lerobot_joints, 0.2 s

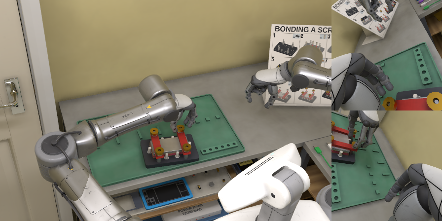R joints 81 88 -74 117 101 -49 3, 614 -313 998, 0 0 -100, 71 70 1, 27, tips 14 21 134, 16 81 135, 7 47 80, -11 43 71. L joints 82 41 -69 105 82 -54 13, 632 -50 942, 1 -2 -100, -35 94 -2, 36, tips 14 -24 134, 26 -77 136, 6 -77 135, -11 -44 68. Torso joints 622. Base. Camera -352 408 2049, 67 -27 -69, -33 -94 5
{"right_j1.pos": 81.4, "right_j2.pos": 88.0, "right_j3.pos": -73.7, "right_j4.pos": 117.3, "right_j5.pos": 101.3, "right_j6.pos": -48.6, "right_j7.pos": 2.5, "right_grip.pos": 26, "right_thumb_x.pos": 13.7, "right_thumb_y.pos": 21.1, "right_thumb_z.pos": 134.2, "right_index_x.pos": 16.0, "right_index_y.pos": 80.5, "right_index_z.pos": 135.1, "right_middle_x.pos": 7.0, "right_middle_y.pos": 47.2, "right_middle_z.pos": 79.7, "right_ring_x.pos": -10.8, "right_ring_y.pos": 43.2, "right_ring_z.pos": 70.8, "left_j1.pos": 81.6, "left_j2.pos": 41.4, "left_j3.pos": -69.0, "left_j4.pos": 105.4, "left_j5.pos": 82.1, "left_j6.pos": -54.3, "left_j7.pos": 12.6, "left_grip.pos": 35, "left_thumb_x.pos": 14.2, "left_thumb_y.pos": -24.0, "left_thumb_z.pos": 133.9, "left_index_x.pos": 25.8, "left_index_y.pos": -76.5, "left_index_z.pos": 135.7, "left_middle_x.pos": 6.3, "left_middle_y.pos": -76.6, "left_middle_z.pos": 135.2, "left_ring_x.pos": -11.1, "left_ring_y.pos": -43.5, "left_ring_z.pos": 67.7, "t1.pos": 621.9, "forward.pos": 0.0, "left.pos": 0.0, "turn_left.pos": 0.0}

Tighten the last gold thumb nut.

{"right_j1.pos": 81.4, "right_j2.pos": 88.0, "right_j3.pos": -73.7, "right_j4.pos": 117.3, "right_j5.pos": 101.3, "right_j6.pos": -48.6, "right_j7.pos": 2.5, "right_grip.pos": 25, "right_thumb_x.pos": 14.2, "right_thumb_y.pos": 21.0, "right_thumb_z.pos": 134.3, "right_index_x.pos": 15.8, "right_index_y.pos": 79.8, "right_index_z.pos": 135.0, "right_middle_x.pos": 7.0, "right_middle_y.pos": 47.4, "right_middle_z.pos": 79.4, "right_ring_x.pos": -10.8, "right_ring_y.pos": 43.2, "right_ring_z.pos": 70.9, "left_j1.pos": 81.1, "left_j2.pos": 43.6, "left_j3.pos": -70.8, "left_j4.pos": 115.5, "left_j5.pos": 67.6, "left_j6.pos": -58.0, "left_j7.pos": 37.5, "left_grip.pos": 34, "left_thumb_x.pos": 14.2, "left_thumb_y.pos": -25.0, "left_thumb_z.pos": 133.9, "left_index_x.pos": 25.7, "left_index_y.pos": -76.7, "left_index_z.pos": 135.6, "left_middle_x.pos": 5.9, "left_middle_y.pos": -76.4, "left_middle_z.pos": 135.1, "left_ring_x.pos": -11.1, "left_ring_y.pos": -43.9, "left_ring_z.pos": 71.0, "t1.pos": 621.8, "forward.pos": 0.1, "left.pos": -0.1, "turn_left.pos": 0.0}
